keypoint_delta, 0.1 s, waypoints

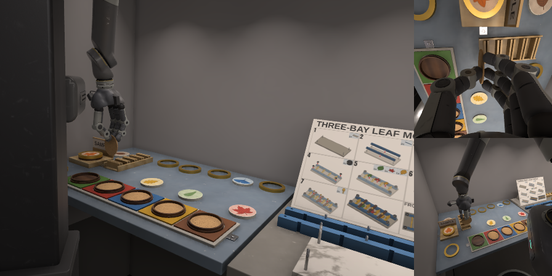R -346 218 1071, 8 99 11, 57 -14 81, 0, tips 0 -12 175, 30 8 178, 0 10 177, -30 9 178. Base. Camera 358, 1 19 98, 100 -7 0

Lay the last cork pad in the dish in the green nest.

R475509457526495527527488524t500506497i500496498m500498499r500496498 B500500500
